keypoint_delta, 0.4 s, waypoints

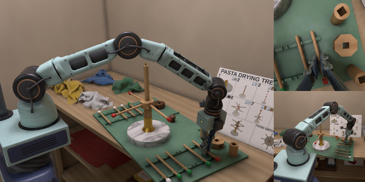R 249 661 958, -6 99 12, 88 0 48, 8. Base. Camera 700, -2 38 93, 100 5 0

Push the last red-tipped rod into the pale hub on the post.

R487446548501500487477500493 B500500500
